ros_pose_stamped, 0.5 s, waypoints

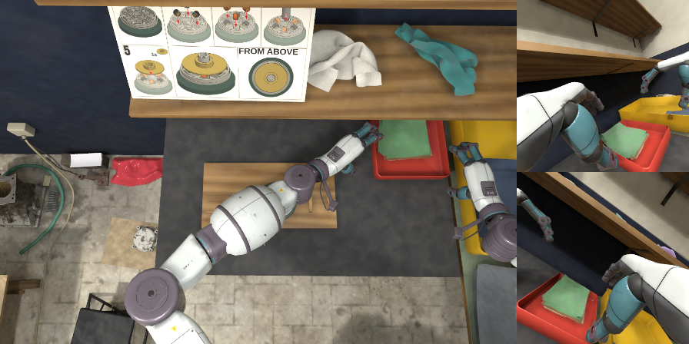R 836 -120 194, 47 10 -88, 86 17 48, 103, tips 21 -4 153, 30 119 155, 6 120 155. L 845 135 183, 36 -60 -71, -74 28 -61, 98, tips 21 1 153, 30 -117 155, 6 -117 155. Base. Camera 458 383 1209, 25 5 -97, 19 -98 0
right_pose: {position: {x: 0.8362, y: -0.1196, z: 0.1938}, orientation: {x: 0.613, y: 0.750, z: 0.193, w: 0.158}}
right_gripper: {position: 0.1034}
right_thumb: {thumb_x: 0.0213, thumb_y: -0.0043, thumb_z: 0.1534}
right_index: {index_x: 0.0301, index_y: 0.1195, index_z: 0.1547}
right_middle: {middle_x: 0.0057, middle_y: 0.1195, middle_z: 0.1547}
left_pose: {position: {x: 0.8446, y: 0.1349, z: 0.1828}, orientation: {x: -0.465, y: 0.800, z: -0.379, w: 0.006}}
left_gripper: {position: 0.0977}
left_thumb: {thumb_x: 0.0210, thumb_y: 0.0009, thumb_z: 0.1532}
left_index: {index_x: 0.0302, index_y: -0.1174, index_z: 0.1548}
left_middle: {middle_x: 0.0056, middle_y: -0.1170, middle_z: 0.1546}
base: {forward: 0.0000, left: 0.0000, turn_left: 0.000}

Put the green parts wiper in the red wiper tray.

right_pose: {position: {x: 0.7797, y: -0.1287, z: 0.2132}, orientation: {x: 0.608, y: 0.757, z: 0.186, w: 0.149}}
right_gripper: {position: 0.1190}
right_thumb: {thumb_x: 0.0213, thumb_y: -0.0143, thumb_z: 0.1524}
right_index: {index_x: 0.0301, index_y: 0.1296, index_z: 0.1541}
right_middle: {middle_x: 0.0057, middle_y: 0.1305, middle_z: 0.1548}
left_pose: {position: {x: 0.7644, y: 0.1589, z: 0.2071}, orientation: {x: -0.502, y: 0.789, z: -0.345, w: 0.075}}
left_gripper: {position: 0.1190}
left_thumb: {thumb_x: 0.0219, thumb_y: 0.0140, thumb_z: 0.1522}
left_index: {index_x: 0.0303, index_y: -0.1293, index_z: 0.1537}
left_middle: {middle_x: 0.0055, middle_y: -0.1304, middle_z: 0.1547}
base: {forward: 0.0001, left: 0.0000, turn_left: 0.000}
